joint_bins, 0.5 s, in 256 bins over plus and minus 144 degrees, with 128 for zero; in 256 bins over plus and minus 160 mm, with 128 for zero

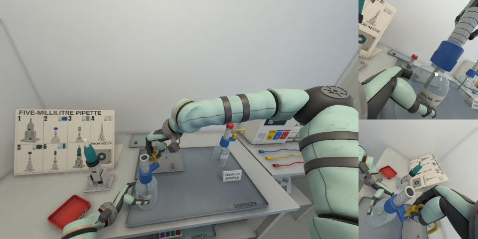R joints 125 75 -102 121 105 -50 50, 487 -115 232, 0 1 -100, 77 64 1, 10, tips 13 29 104, 18 53 105, 4 49 105. L joints 41 33 -50 107 35 -24 102, 474 -69 68, -11 -96 -26, -99 11 1, 75, tips 13 3 105, 18 -86 105, 4 -83 106. Torso joints 194. Base. Head -25 18. Camera 181 -39 541, 79 -40 -47, -41 -91 8

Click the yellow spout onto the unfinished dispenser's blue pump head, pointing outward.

123 131 129 129 126 135 124 0 128 128 128 129 128 127 128 128 128 128 128 128 128 128 128 128 189 128 128 128 128 128 128 128 128 128 128 128 128 128 128 128
